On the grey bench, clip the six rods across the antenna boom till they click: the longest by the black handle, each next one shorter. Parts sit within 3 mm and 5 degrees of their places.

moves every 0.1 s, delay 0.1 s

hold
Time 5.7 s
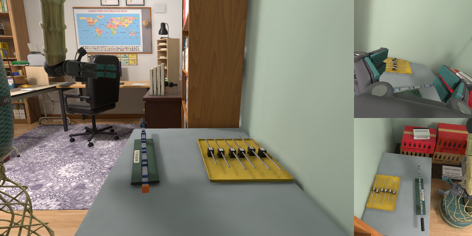C515 R433513463596507474475493403112e407408420

Re507503498
Re517509494
Re518510493
hold
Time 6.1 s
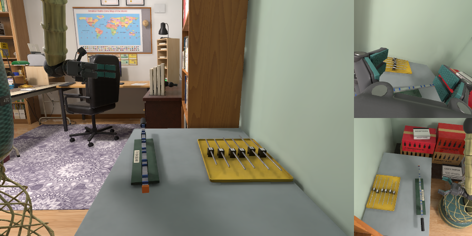C515 R433513463596508474475493403112e410409418

hold
hold
hold
hold
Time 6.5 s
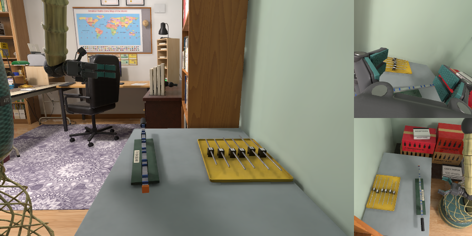C515 R433513463596507474475493403112e413411418

hold
B500500502
B498500512
B496500528
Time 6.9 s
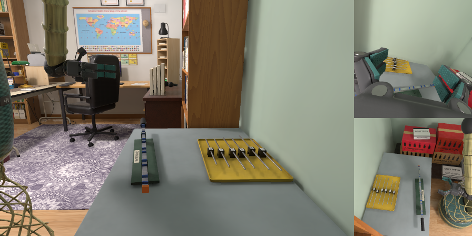C515 R432513464597508475475493403112e413411418

B494500544
R499500502 B492500556
R499500502 B490499564
B490499566
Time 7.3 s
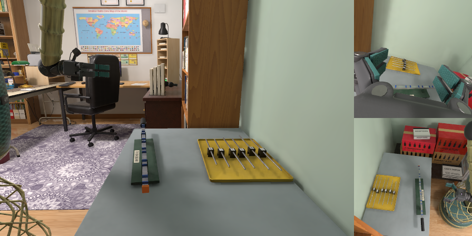C515 R422514480599508489489493401112e409411429

B491500562
B492500552
R501500499 B494500539
B496500524
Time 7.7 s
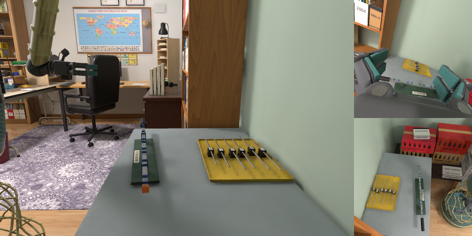C515 R405513497600507506506493400112e401411446

R501500499
hold
R501500499
hold
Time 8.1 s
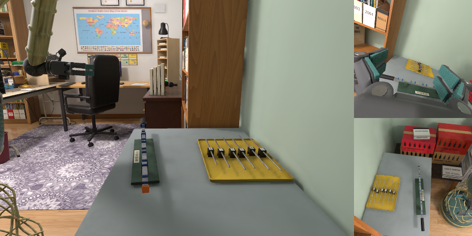C515 R403513499599508509509493401112e399411450

hold
hold
R502501499500499500460e495496499
R506502499499498501460e488491496
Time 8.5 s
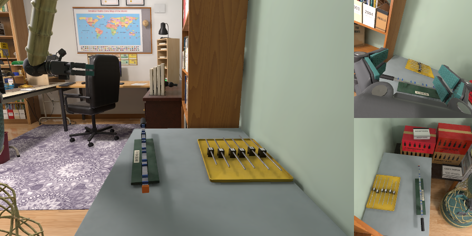C515 R403514499599508509509493401112e399411450

R519506496498496502460e493488488
R534512491496492504500e522496477
R550518487495488506500e546501464
R559521486494486508500
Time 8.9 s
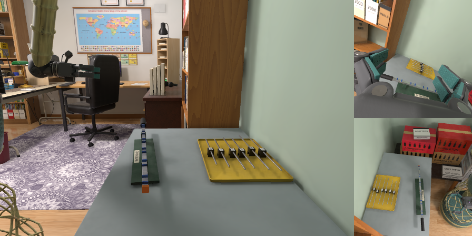C515 R414517497598512517518489402107e400408445

R559521485493486508460
R557521485493486507468
R558522485493485508500e540502440
R561522485493485508500e538504435
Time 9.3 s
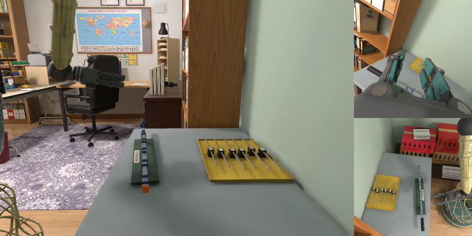C515 R440527491591524535539483410044e420409424

R560521484493485508500e535507433
R559521484493485508500e532511432
R560522484493485508500e529513433
R561522484493485508500e525517436
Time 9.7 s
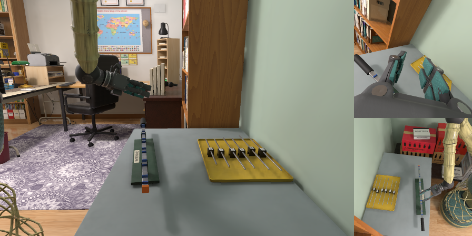C515 R466536485578538550560479423044e436412398

R560521484493485508500e521519441
R560521484493485508500e519521447
R560521485493485507500e519524454
R560522485493485507500e519528460
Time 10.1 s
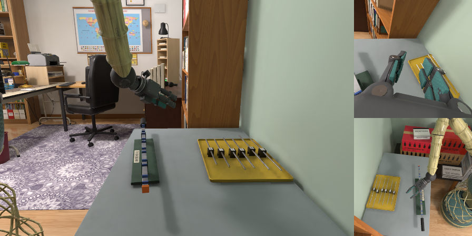C515 R492545479561552560577480440044e446420373

R560522484493486508500
R560521484493486508500
R560521484493485507500
R560522484493485507500
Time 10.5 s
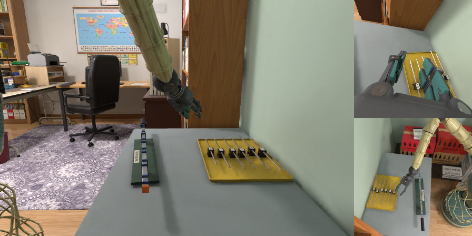C515 R517555473541564565590484460044e454433358

R560522484493486507500
R560521483493486507500
R559521483493486507500
R559521483494487507500
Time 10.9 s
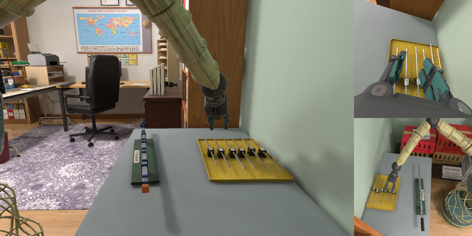C515 R543564466518574564598491482044e464453353

R555521486494488506500e521551525
R550521487495490505500
R541519489496493503500
R532517492498496501500
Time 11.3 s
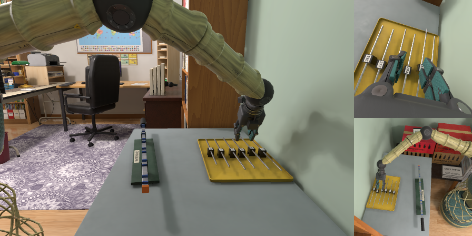C515 R567573460500580560600500500044e474475364

R520512496
R511507498
R504502501
hold
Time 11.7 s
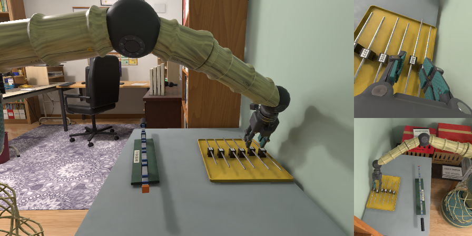C515 R575578458498581559600501503044e477487372

R500499502
hold
R500499499
hold
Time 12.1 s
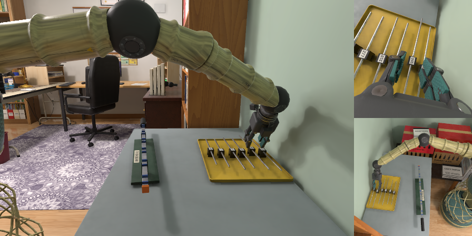C515 R575578458498581559600500503044e477487373

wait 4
R499499501
R499498501
R499498501
hold
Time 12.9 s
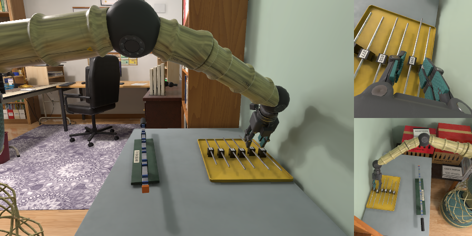C515 R575578458499581559600500502044e477487372

hold
hold
Re500496505
Re499491511
R499499501e498487516
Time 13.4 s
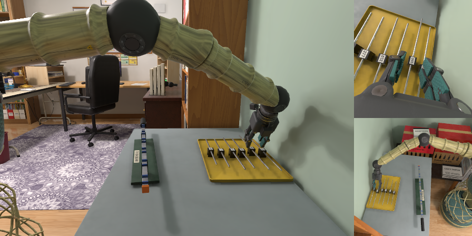C515 R575578458499581559600500502044e477486373

Re498488517
Re498489517
Re498490519
Re498491519
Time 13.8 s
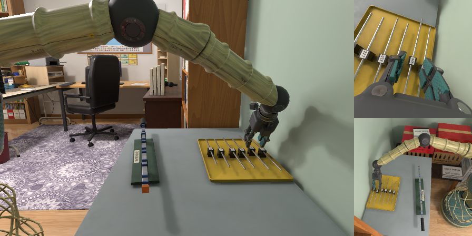C515 R575578458498581559600500502044e476481380

Re498492520
hold
hold
hold
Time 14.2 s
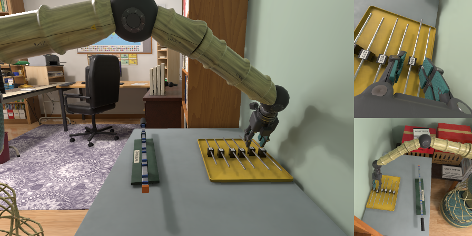C515 R575578458499581559600500502044e475478387

hold
hold
hold
hold
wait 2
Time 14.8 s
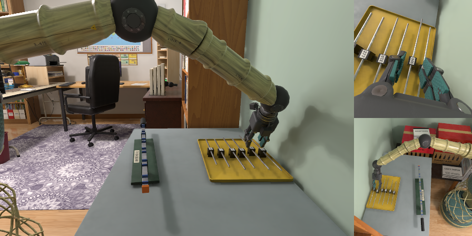C515 R575578458499581559600500502044e475478387

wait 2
R499500501500500500483
R499500502
R499501504
R499502505
R499504506499499500500
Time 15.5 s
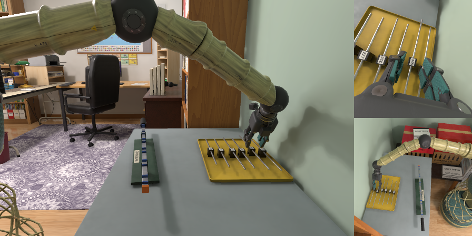C515 R575578459498581559600500502044e475478387

R499506507
R499509509
R499510509
R499508507
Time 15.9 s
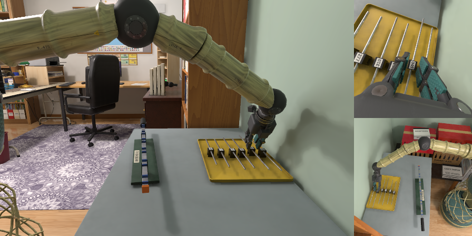C515 R574582462498581558600500503027e475481390

R500505504
R500501502
R499500501500500499473
hold
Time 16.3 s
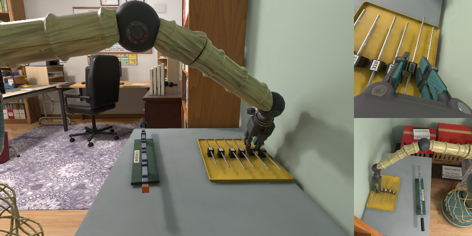C515 R574584464498581558600500503027e475483392

R500499500
hold
hold
R499497500
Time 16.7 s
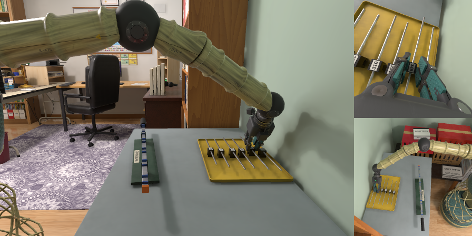C515 R574584464498581558600500503023e475483392

R499494500
R497484501500501500500
R493473503500502500500
R482463507500505500500
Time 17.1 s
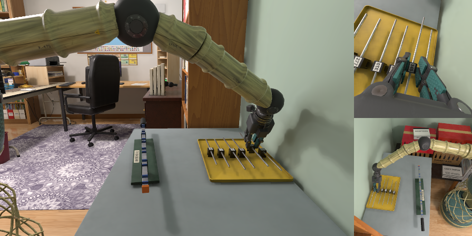C515 R574580464499581559600500502023e475480391

R470457512500509500500
R460457516500512500500
R453460518500514501500
R448472519500516501500
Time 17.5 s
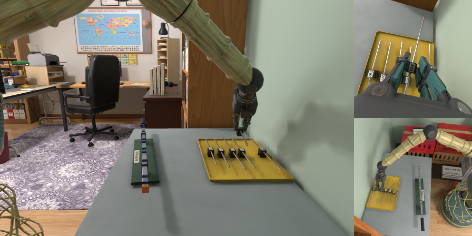C515 R560562470509581559599499487023e468455387

R445483521499519501500
R442492522499521501500
R439496524500523501500
R438498523500523500500
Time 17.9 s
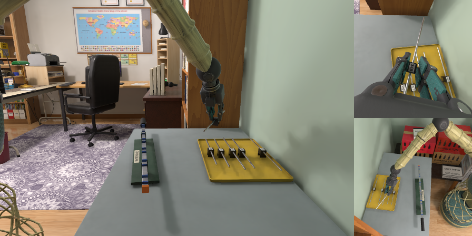C515 R539556477523581554592500462023e453431391

R439499523500523500500
R439500523500524501500
R439500523499524501500
R440499523499523500500
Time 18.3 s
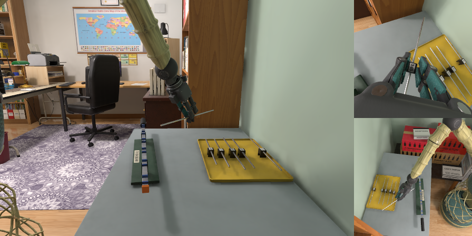C515 R509556487542581541569500428023e439417404

R440499523500523500500
R441499522500523500500e456488547
R440500522499523501500e458492543
R440502522499522501500e455495545
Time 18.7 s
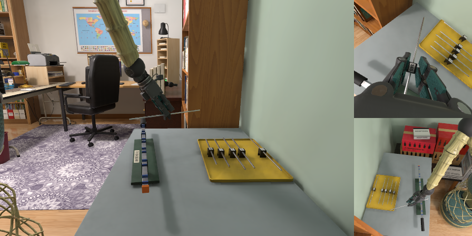C515 R483556496554581524540500408023e419408426

R444504522500519501500e458499542
R455507519500512500500e475503528
R467511514500506501500e503508509
R481511509e513508500
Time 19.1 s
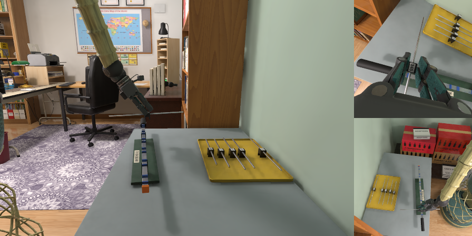C515 R461558504559581509517499402023e402407442

R492507505e508505501
R496503504e503503502
Re501501502
hold
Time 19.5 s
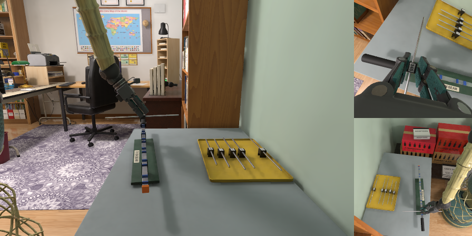C515 R457561505558581509516500401023e406410443

R501500499
hold
hold
hold
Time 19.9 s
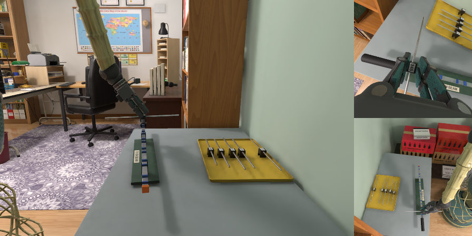C515 R457561505557581509516500401023e406410443

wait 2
R499501500
R500503500
R500505500500500499500
R500505500
R499505500
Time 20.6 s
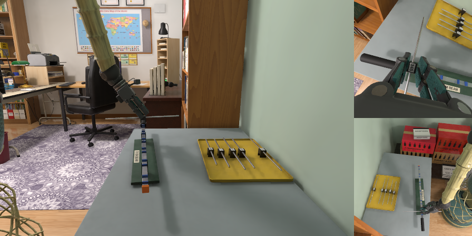C515 R457562505558581509516500401023e406411444

R499505500
R500506500
R500506500
R499506500501500500500e505505501
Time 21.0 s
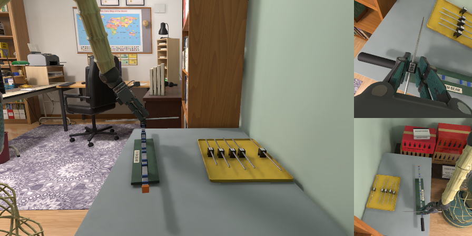C515 R457565505558581509516500401023e407412446

R499505500e511506497
R500505500e515507494
R501505500e516507494
R500506500e513507497
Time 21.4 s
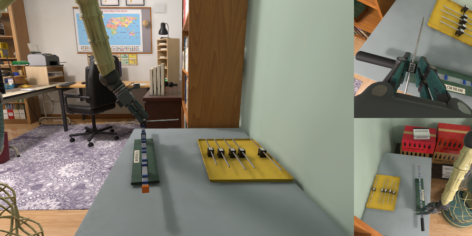C515 R457567505558581510516500401023e411414445

R499506500e507506500
R500506500e503505503
R500505500e502504503
R500505500e502504503
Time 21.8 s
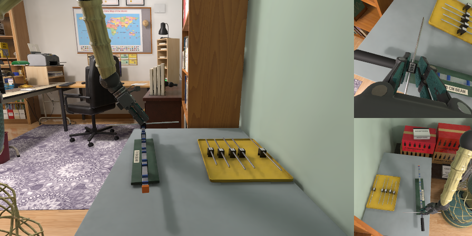C515 R457570505558581510516500401023e414417445

R500506500e502505504
R500508500e503506504
R500511500e504508505
R500500501500500500500
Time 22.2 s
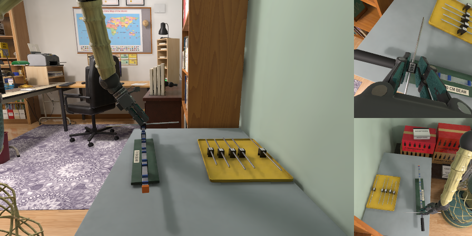C515 R457571505559580510516500401023e415417445

hold
hold
hold
hold
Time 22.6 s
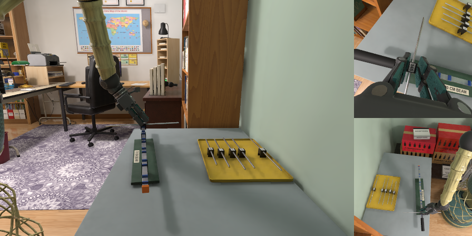C515 R457571505558581510516500401023e415417445

hold
R500498501
hold
hold
R500500500500500500500
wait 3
R500500500500500500521
hold
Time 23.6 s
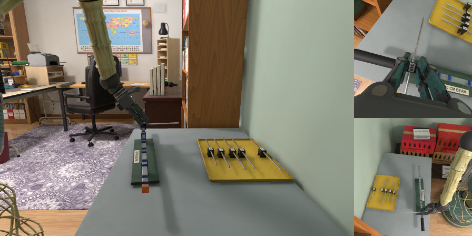C515 R457571505558581510516500401023e415417445

hold
hold
R499499500
R499497501
